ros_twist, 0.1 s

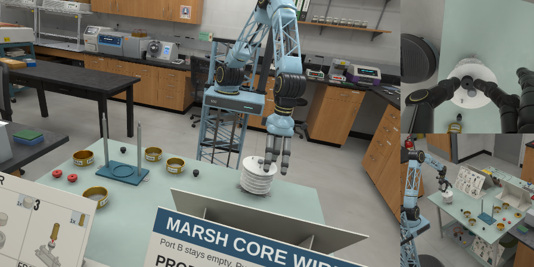R 656 271 170, 1 0 -100, 99 13 0, 25, tips 0 -25 175, 30 102 173, 0 23 177, -30 102 172. Base. Camera 1526 152 619, -89 -17 -43, -24 96 11

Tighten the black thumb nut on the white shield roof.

twist: {linear: {x: 0.000, y: 0.005, z: 0.008}, angular: {x: -0.01, y: -0.01, z: 1.79}}
gripper: {position: 0.024}
thumb: {thumb_x: 0.000, thumb_y: 0.000, thumb_z: 0.000}
index: {index_x: 0.000, index_y: 0.000, index_z: 0.000}
middle: {middle_x: 0.000, middle_y: 0.000, middle_z: 0.000}
ring: {ring_x: 0.000, ring_y: 0.000, ring_z: 0.000}
cmd_vel: {linear: {x: 0.000, y: 0.000}, angular: {z: 0.00}}
